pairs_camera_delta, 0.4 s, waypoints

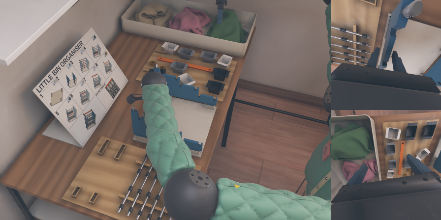R 247 -434 1569, 1 69 73, -18 72 -68, 110. L -37 59 1306, 0 69 73, 31 -69 65, 36. Camera 1105, 0 -69 -73

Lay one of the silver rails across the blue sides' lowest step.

R: position x=+0 y=+0 z=+0 rotation rx=+0.0 ry=+0.0 rz=+0.1 | L: position x=+0 y=-11 z=-11 rotation rx=+0.1 ry=+0.0 rz=+0.0
